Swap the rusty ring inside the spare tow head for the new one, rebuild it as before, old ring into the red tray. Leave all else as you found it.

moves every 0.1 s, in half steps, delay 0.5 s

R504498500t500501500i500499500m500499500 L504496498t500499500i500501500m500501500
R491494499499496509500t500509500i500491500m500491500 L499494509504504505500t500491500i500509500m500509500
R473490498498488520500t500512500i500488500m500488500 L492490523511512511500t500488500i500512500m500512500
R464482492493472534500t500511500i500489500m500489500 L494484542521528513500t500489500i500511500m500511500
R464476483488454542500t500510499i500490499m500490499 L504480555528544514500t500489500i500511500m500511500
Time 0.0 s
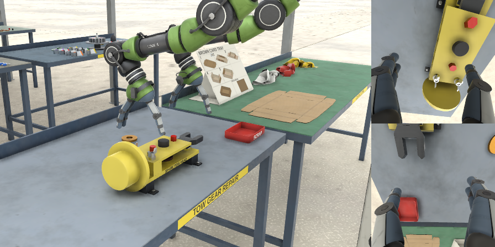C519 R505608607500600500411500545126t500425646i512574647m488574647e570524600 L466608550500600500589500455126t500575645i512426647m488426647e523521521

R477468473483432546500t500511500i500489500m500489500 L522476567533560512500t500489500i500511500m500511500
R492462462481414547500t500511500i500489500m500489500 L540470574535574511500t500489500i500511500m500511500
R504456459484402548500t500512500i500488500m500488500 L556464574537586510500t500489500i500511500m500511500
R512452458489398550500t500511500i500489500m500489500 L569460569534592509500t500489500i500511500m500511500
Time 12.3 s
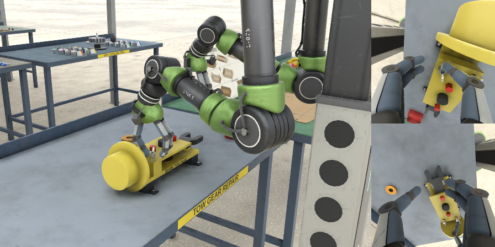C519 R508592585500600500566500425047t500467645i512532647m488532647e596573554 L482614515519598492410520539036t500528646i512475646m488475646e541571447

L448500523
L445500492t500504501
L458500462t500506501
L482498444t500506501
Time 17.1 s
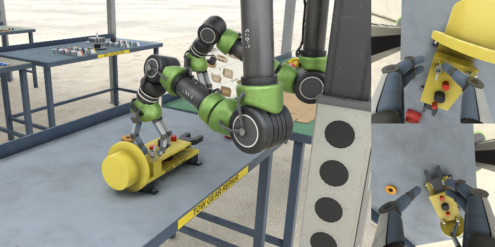C519 R508592585500600500566500425047t500467645i512532647m488532647e596573554 L477615519514599494409515539034t500526645i512475646m488475646e539572450

hold
hold
L502498499500498500500t500496500i500503500m500503500
L503498501500494500500i500504500m500504500
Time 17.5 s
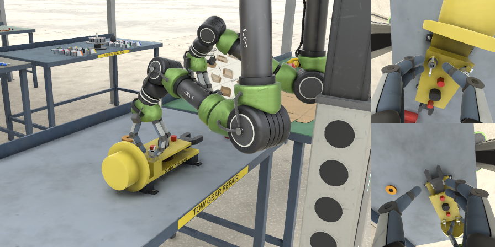C519 R508592585500600500566500425047t500467645i512532647m488532647e596573554 L476616522510599496409511539034t500526645i512475646m488475646e538572450

Lt500496500i500504500m500504500
Lt500496500i500504500m500504500
Lt500496500i500504500m500504500
Lt500496500i500504500m500504500
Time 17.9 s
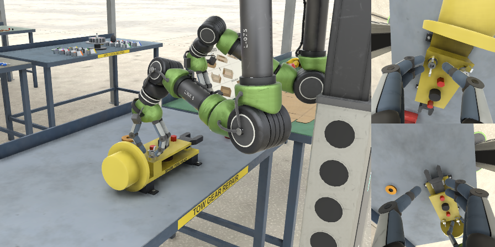C519 R508592585500600500566500425047t500467645i512532647m488532647e596573554 L476616522510599496408511539031t500525645i512476646m488476646e538572450

Lt500496500i500504500m500504500
Lt500496500i500504500m500504500
Lt500496500i500504500m500504500
Lt500496500i500504500m500504500
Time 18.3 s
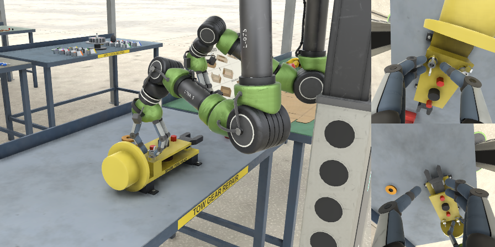C519 R508592585500600500566500425047t500467645i512532647m488532647e596573554 L476616522510599496408511537023t500521645i512480646m488480646e538572450

Lt500496500i500504500m500504500
Lt500496500i500504500m500504500
Lt500501500i500505500m500504500
L502498499t500499500i500501500m500501500
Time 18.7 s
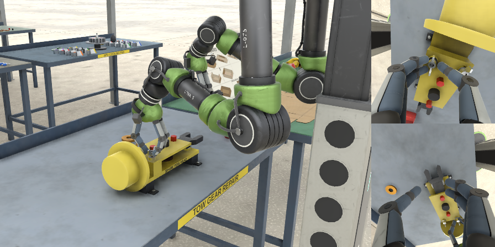C519 R508592585500600500566500425047t500467645i512532647m488532647e596573554 L476616522510599496408511537014t500516645i512485646m488485646e538572450

L502492499t500495498i500503499m500503499
L502484499t500490496i500505497m500505497
L502478499t500489495i500507497m500507497
L503476498i500507497
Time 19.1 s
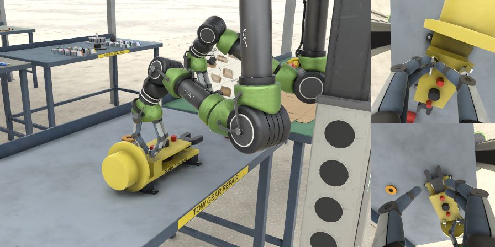C519 R508592585500600500566500425047t500467645i512532647m488532647e596573554 L476616522510599496408511537008t500513646i512488647m488488647e538572450

L517480493t500494498i500505498m500505498
L535484485
L567490468
L595500457
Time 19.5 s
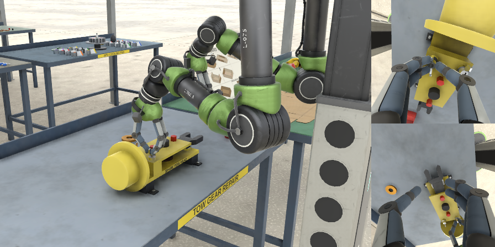C519 R508592585500600500566500425047t500467645i512532647m488532647e596573554 L476614522510599496408511537006t500512645i512489646m488489646e538572450

L608528452
L600560454
L571596466
L541616479
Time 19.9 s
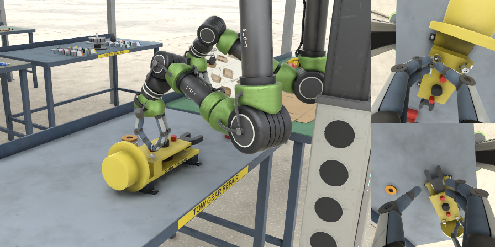C519 R508592585500600500566500425047t500467645i512532647m488532647e596573554 L480611520510599496408510537006t500512645i512489646m488489646e540571447

L518616492
L508602498
L504578500t500492497i500507498m500506498
L502556499t500491496i500508497m500507497
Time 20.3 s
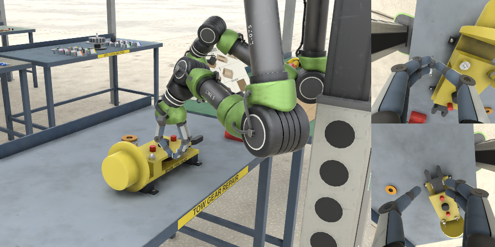C519 R508592585500600500566500425047t500467645i512532647m488532647e596573554 L496619513509599496407510537006t500512645i512489646m488489646e543567431

L502534499t500492497i500507498m500506498
Lt500494498i500505498m500505498
hold
L500500500
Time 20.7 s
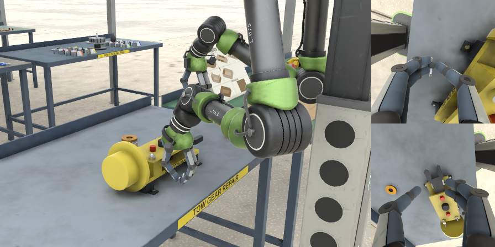C519 R508592585500600500566500425047t500467645i512532647m488532647e596573554 L498636512510599496408511536006t500512645i512489646m488489646e542566430

hold
hold
hold
hold
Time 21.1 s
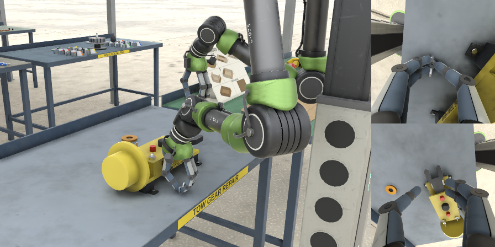C519 R508592585500600500566500425047t500467645i512532647m488532647e596573554 L498640512510599496408511536006t500512645i512489646m488489646e542567430

hold
L500498500
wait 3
Lt500495498i500504498m500504499
Lt500498500i500501500m500501500
Lt500501500i500499500m500499500
Lt500502500i500498500m500498500
Lt500503500i500497500m500497500
Lt500504500i500496500m500495500
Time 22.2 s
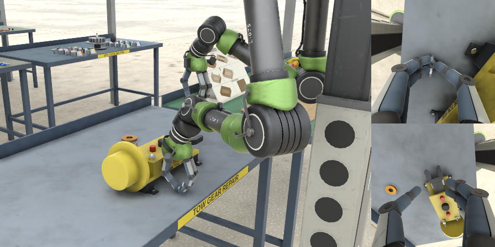C519 R508592585500600500566500425047t500467645i512532647m488532647e596573554 L498640512510599496408511537006t500512645i512489646m488489646e542567430

Lt500512500i500487500m500488500
Li500489500
Lt500509500
Lt500506500
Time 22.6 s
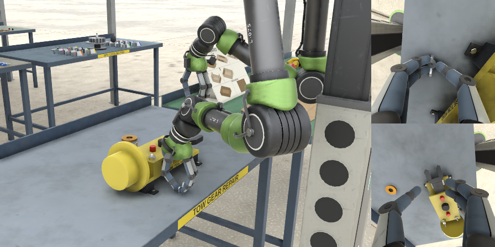C519 R508592585500600500566500425047t500467645i512532647m488532647e596573554 L498640512510599496408511537010t500514645i512487647m488487646e542567430

hold
Lt500504500
L502498499
L502482499t500502501
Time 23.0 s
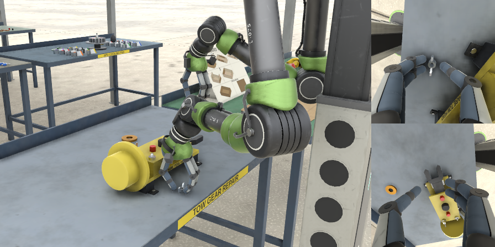C519 R508592585500600500566500425047t500467645i512532647m488532647e596573554 L498640512510599496408511537031t500524645i512476647m488476647e542567430

L502460499
L500428500t500499500
L500400500t500498500
L500382500
L495374503
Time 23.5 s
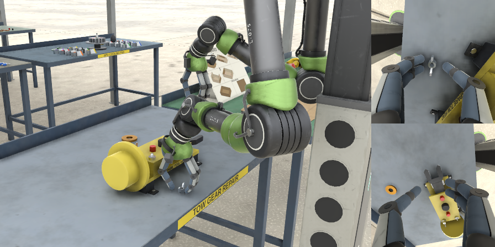C519 R508592585500600500566500425047t500467645i512532647m488532647e596573554 L498639512510599496408511537037t500529645i512475647m488475647e542567430

L475386517498500497500t500499500
L449406532497502495500
L419438551495502491500
L398466563494504490500
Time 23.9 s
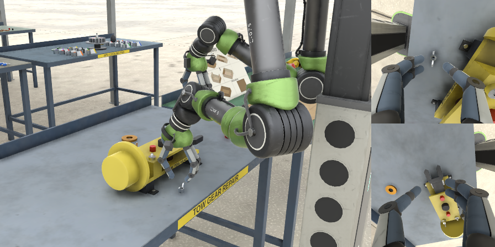C519 R508592585500600500566500425047t500467645i512532647m488532647e596573554 L497626513510599496407510537036t500528646i512475647m488475647e543566429

L393486566494504490500
L399496560496504489500
L424506544498504492500
L451518528
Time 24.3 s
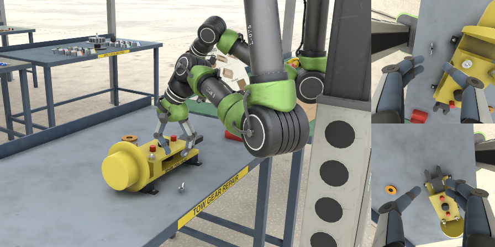C519 R508592585500600500566500425047t500467645i512532647m488532647e596573554 L491610516512599495408513537035t500527646i512475647m488475647e542569439

L477528513499502498500
L492534507
L499526510
L499516519
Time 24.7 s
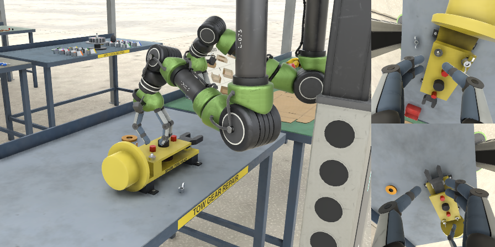C519 R508592585500600500566500425047t500467645i512532647m488532647e596573554 L475609526518598492410520538035t500527646i512475647m488475647e532573458

L498506524
L493502527
L487500526
L481500523t500504501
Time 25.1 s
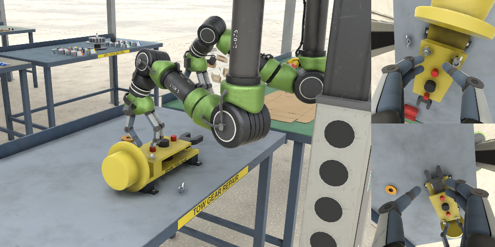C519 R508592585500600500566500425047t500467645i512532647m488532647e596573554 L472614529519598491410521539035t500527646i512475647m488475647e530574461

L475500517
L474500510t500505501
L480500505
Lt500505501
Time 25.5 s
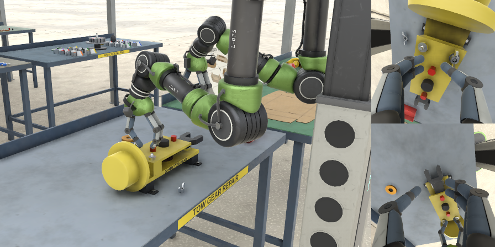C519 R508592585500600500566500425047t500467645i512532647m488532647e596573554 L471614532519598492410521539032t500524645i512475647m488475647e528574463

hold
Lt500503500
hold
Lt500501500
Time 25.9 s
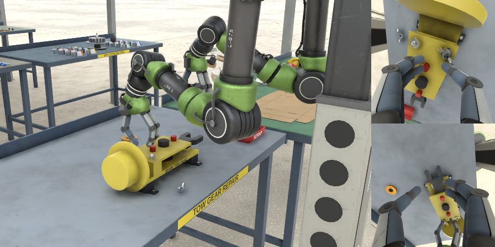C519 R508592585500600500566500425047t500467645i512532647m488532647e596573554 L468614535519598492410521539034t500526646i512475647m488475647e525573466

Lt500500499
Lt500499500
hold
Lt500499500
Lt500499500
